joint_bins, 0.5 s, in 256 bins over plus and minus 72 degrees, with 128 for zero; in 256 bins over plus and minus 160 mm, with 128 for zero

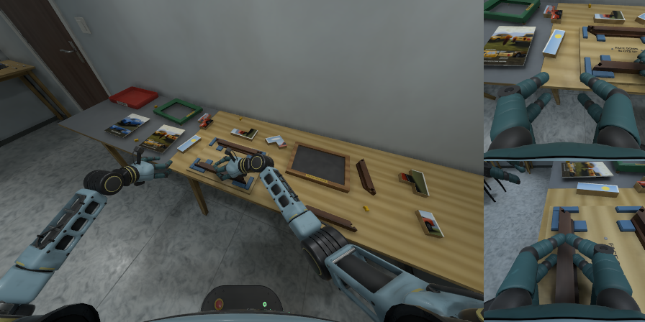R joints 30 -4 -27 68 52 -54 38, 579 102 47, 34 78 -53, 92 -40 0, 0, tips 19 -5 131, 19 8 130, -19 19 131, -19 -18 132. L joints -3 48 -1 107 56 -42 80, 561 325 91, 78 -28 -56, -34 -94 0, 43, tips 19 30 131, 19 -30 131, -19 -30 131, -19 30 131. Torso joints 694. Base. Head 0 48. Camera 131 1 593, 67 0 -74, 0 -100 0

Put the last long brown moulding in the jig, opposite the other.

128 128 128 128 128 128 128 63 128 110 129 128 144 130 128 137 130 128 117 130 128 128 128 128 128 128 128 100 128 128 128 128 128 128 128 128 128 128 128 128 128 128 128 128 128 128
